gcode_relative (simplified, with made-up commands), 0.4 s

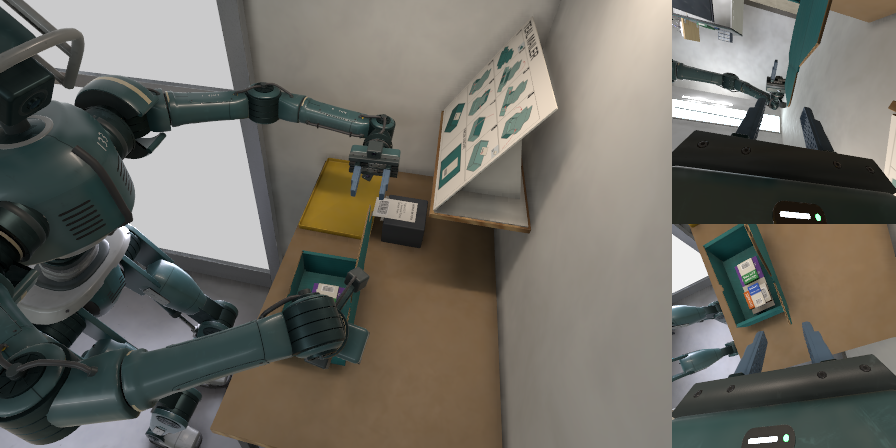R 608 -148 1033, 3 42 -91, 99 -16 -4, 50. L 609 180 1072, 0 -100 -9, 100 0 2, 49. Base. Camera 677 -464 1637, -15 68 -72, 98 21 0

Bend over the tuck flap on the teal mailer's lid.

T2 G91 G1 X3.9 Y-22.7 Z-1.1 A0.0 B0.0 C0.0 S30.2
